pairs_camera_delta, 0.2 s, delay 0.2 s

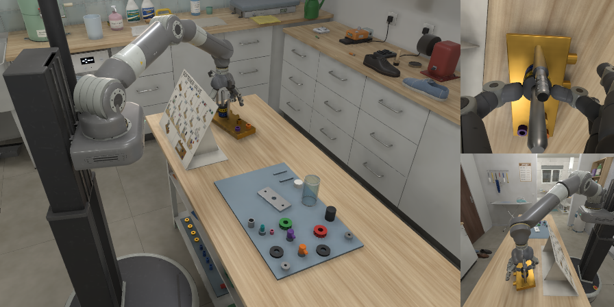R -37 -234 1848, 0 82 57, 80 -35 49, 37, tips 0 -31 157, 30 95 176, 0 29 160, -30 94 176. Base. Camera 936, 0 -82 -57

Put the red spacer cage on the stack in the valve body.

position x=+2 y=-29 z=-28 rotation rx=+0.0 ry=-0.5 rz=-0.3 grip=+16 thumb thumb_x=+0 thumb_y=-8 thumb_z=+4 index index_x=+0 index_y=+22 index_z=-14 middle middle_x=+0 middle_y=+9 middle_z=+4 ring ring_x=+0 ring_y=+23 ring_z=-13 | base forward=+0 left=+0 turn_left=+0.0
